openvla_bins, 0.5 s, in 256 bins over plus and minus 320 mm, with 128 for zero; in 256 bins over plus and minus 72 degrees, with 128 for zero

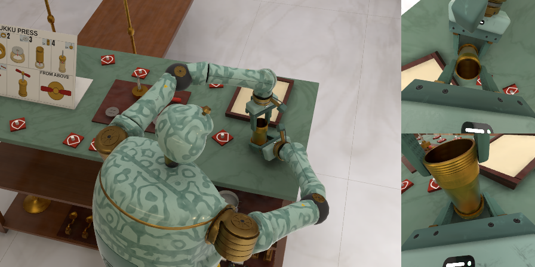R 223 28 2005, -50 -23 83, 82 -44 37, 67. L 218 -36 1939, 3 68 73, -82 44 -37, 54. Base. Camera 1507, -3 -68 -73

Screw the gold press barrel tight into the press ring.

128 128 128 128 128 128 132 128 128 128 129 153 155 111 128 128 128
